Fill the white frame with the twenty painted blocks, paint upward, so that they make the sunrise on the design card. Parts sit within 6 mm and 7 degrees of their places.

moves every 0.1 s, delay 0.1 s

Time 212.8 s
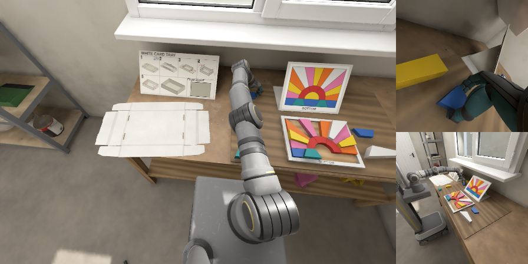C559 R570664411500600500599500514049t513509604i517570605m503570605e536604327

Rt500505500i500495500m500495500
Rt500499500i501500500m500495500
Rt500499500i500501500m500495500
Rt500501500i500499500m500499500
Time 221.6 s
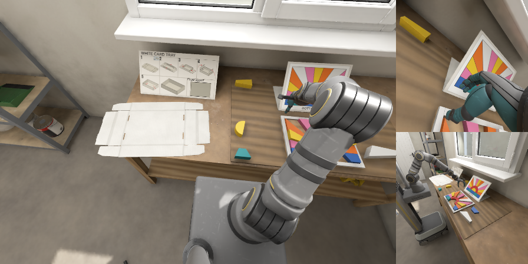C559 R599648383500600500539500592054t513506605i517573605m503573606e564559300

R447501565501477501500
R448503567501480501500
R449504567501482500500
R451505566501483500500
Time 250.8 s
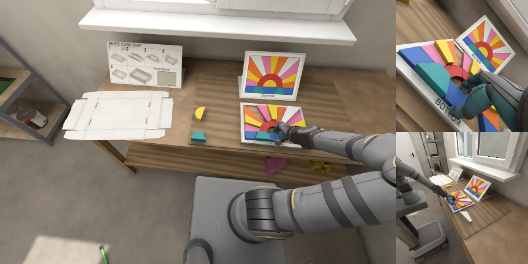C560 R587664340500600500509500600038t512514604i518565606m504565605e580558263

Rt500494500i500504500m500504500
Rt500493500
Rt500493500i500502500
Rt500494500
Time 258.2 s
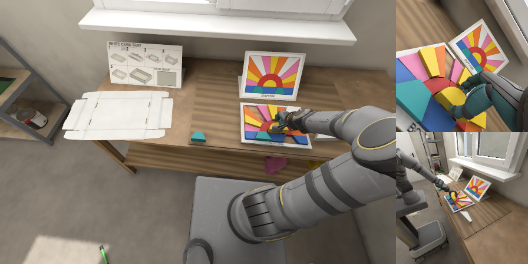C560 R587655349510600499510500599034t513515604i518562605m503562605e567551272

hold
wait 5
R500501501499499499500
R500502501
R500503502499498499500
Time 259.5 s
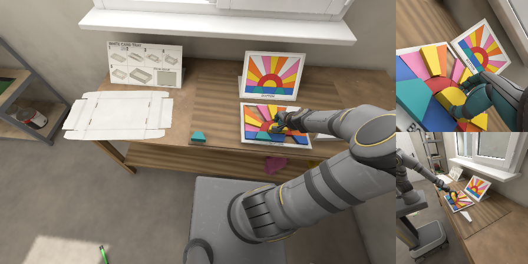C560 R587657350511599498508501600034t513515604i518562605m503562605e567552273

R499502499500500501500
R500502499500500503500
R501502499500500505500
R502502500501500505500
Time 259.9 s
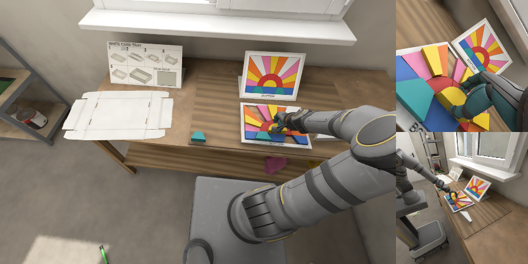C560 R587657349508600498508501600034t513515604i518562605m503562605e569553273

R502502500501500506500
R502503500501500506500
R503503501501500505500
R502505501
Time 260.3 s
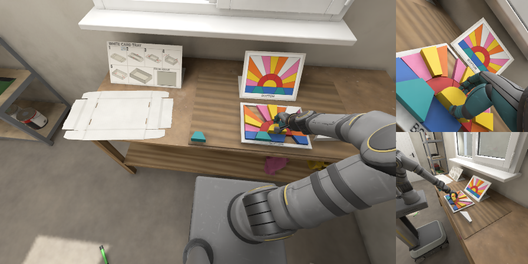C560 R587658349502600499508501600034t513515604i518562605m503562605e574555271

R501506501
R500507501
R500506501
R501506500
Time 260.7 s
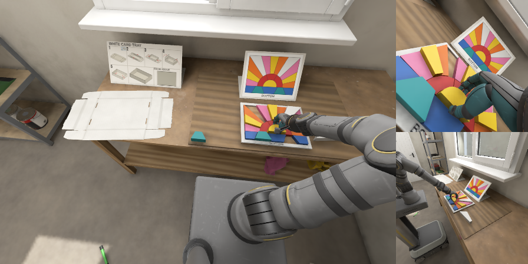C560 R587661350500600499508500600034t513515604i518562605m503562605e576557271

R501505500
hold
hold
hold
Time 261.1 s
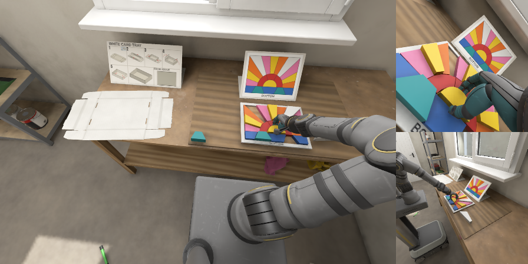C560 R588662350501600500508500600034t513515604i518562605m503562605e577557272

Rt499506499i500496499m500498499
Rt501500500i500499500m500499500
Rt500499500i500501500m500501500
Rt500499500i500502500m500502500
Rt500498500i500503500m500503500
Rt500498500i500504500m500504500
Rt500496500i500505500m500505500
Rt500498500i500505500m500505500
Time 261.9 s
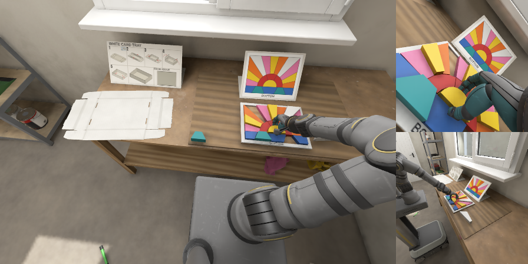C560 R588662350501600500508500600041t513511604i518565605m503566605e577557272

Ri500505500
hold
R500495500
R499485500
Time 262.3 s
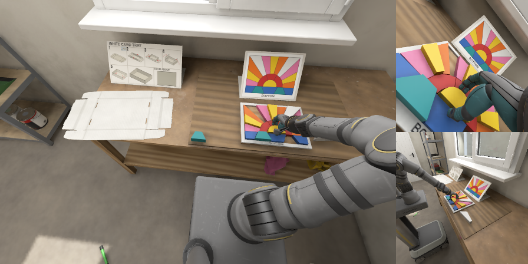C560 R588662350501600500508500600046t513510604i518569605m503569605e577557272

R488477500i500499500
R470474501m500499500
R448478502500501500500
R431486503i500499500
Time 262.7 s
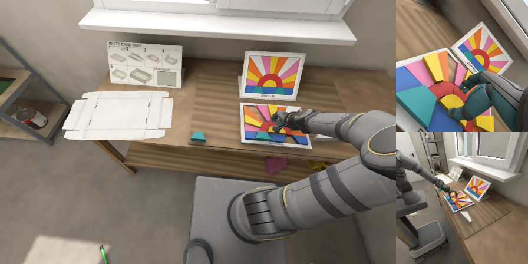C560 R579654350501600500508500600046t513510604i518569605m503569605e567551270

R426493502
R431497501500501501500
R439499500t500501500
R441499500
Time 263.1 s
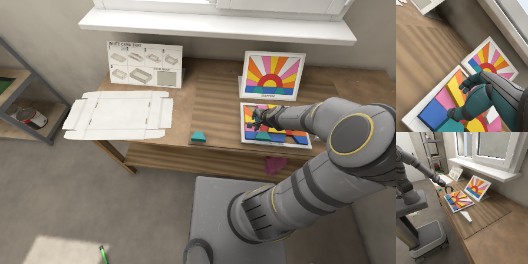C560 R556652350501600500510500600045t513510604i518568605m503568605e551546272

R438499500
R433498500
R426499495500500500500
R421501491
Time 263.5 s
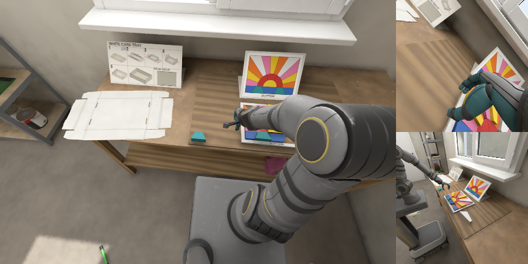C560 R534652350501600500510499600045t513511604i518568605m503568605e541545273

R418503486
R420504483499501501500e490504516
R429508483
R442512485500501501500
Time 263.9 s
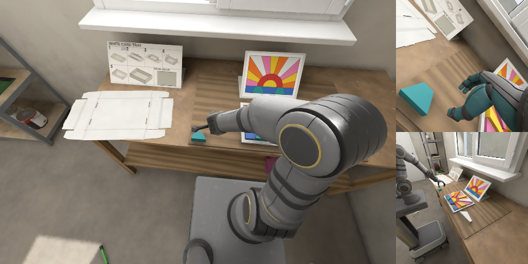C560 R507653345501600500511500599045t513511604i518568605m503568605e537547278

R461516491
R479517495
R492512499
hold
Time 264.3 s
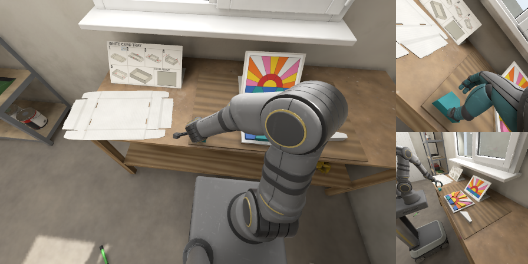C560 R497659343500600500511500599045t513511604i518568605m503568605e534550286

hold
R501500500
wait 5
R501505500t500497500i500503500m500503500
R501511500
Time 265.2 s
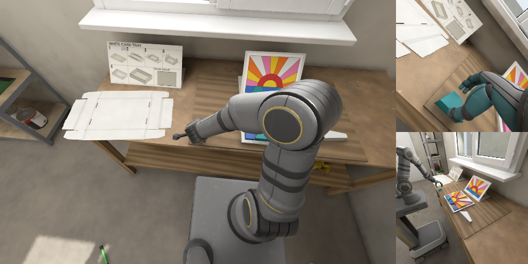C560 R496659343500600500511500599045t513511604i518568605m503568605e534550287

R501514500
R501513500
hold
hold
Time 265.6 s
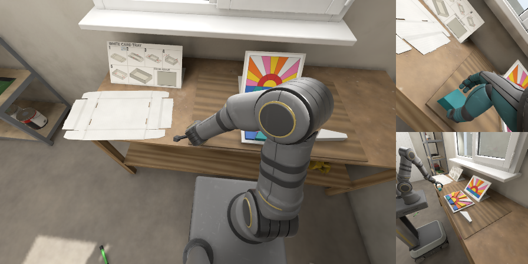C560 R497663343500600500511500599050t513508604i518571605m503571605e534552291

hold
hold
Rt500506500i500495500m500495500
hold
Ri500495500m500495500
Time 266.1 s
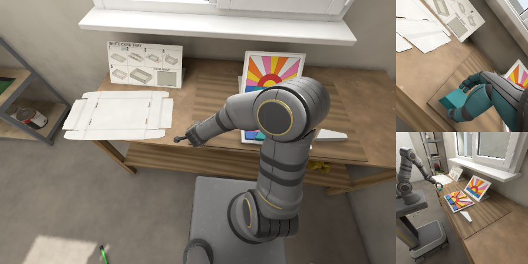C560 R497664343500600500511500599044t513511604i518568605m503568605e534553291

Rt500504500i500495500m500495500
Rt500504500i500495500m500495500
Rt500504500i500495500m500495500
Rt500500499i500500501m501500500
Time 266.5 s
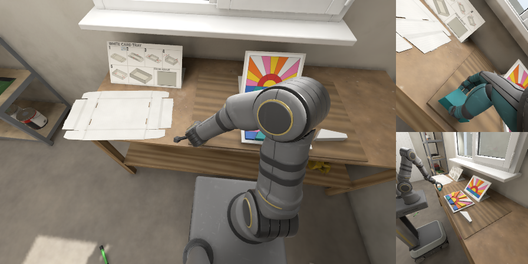C560 R497664343500600500511500599037t513514604i518564606m504564605e534553291

Rt500504500i500498500m500499500
Rt501509499i500495499m500498499
Rt501511498i500493498m500497499
R500495501m500497499
R500486500t500512498i500493499m500495499
R504473501
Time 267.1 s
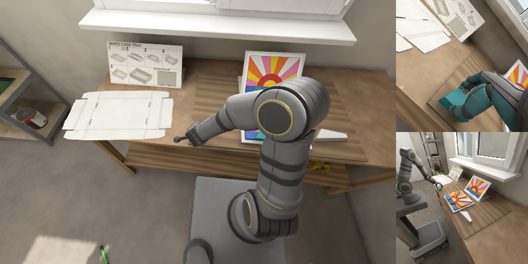C560 R497663343500600500511500599035t513515604i518563605m504563605e534552290

R511461503
R527460508
R548469515
R566481521
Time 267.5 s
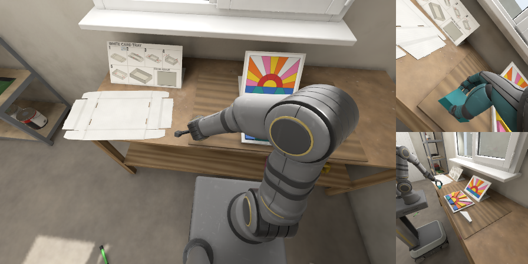C560 R502651344500600500511500599035t513515604i518563605m503563605e536546276

R576490523
R578494522
R579496520
R573496516
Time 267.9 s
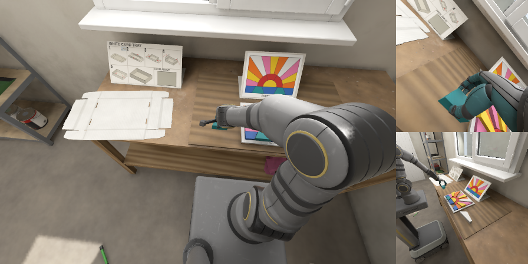C560 R526648351500600500511500599035t513516604i518563605m503563605e540545272

R562497510
R551497505e518502501
R545498502e524502499
R545498499500499499500e531503495
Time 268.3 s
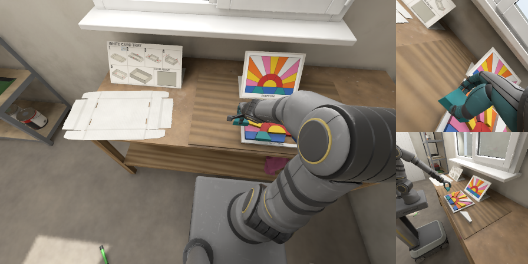C560 R547647354500600500511500599035t513516604i518563605m503563605e546546272

R546499494e536504490
R546500489500499500500e539506484
R549500485t502511498e544509477
R558501480e555517466
